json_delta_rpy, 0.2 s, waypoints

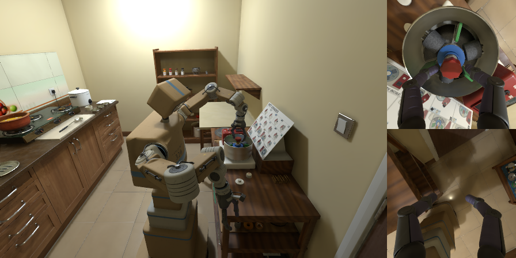R 397 -340 142, 31 -14 -94, -42 -91 0, 57, tips 0 -37 146, 0 37 146. L 454 293 194, -1 0 -100, -79 61 0, 54, tips 0 35 146, 0 -35 146. Base. Camera 337 -877 822, -16 89 -43, 99 16 -4

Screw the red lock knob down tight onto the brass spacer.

{"right": {"position": {"x": 0.0, "y": 0.6, "z": 0.3}, "rotation": {"roll": 0.1, "pitch": 0.1, "yaw": -0.1}, "thumb": {"thumb_x": 0.0, "thumb_y": -0.6, "thumb_z": 0.0}, "index": {"index_x": 0.0, "index_y": -0.3, "index_z": 0.0}}, "left": {"position": {"x": -0.2, "y": 0.0, "z": 0.0}, "rotation": {"roll": 0.0, "pitch": 0.0, "yaw": 27.0}, "thumb": {"thumb_x": 0.0, "thumb_y": 0.7, "thumb_z": 0.0}}}
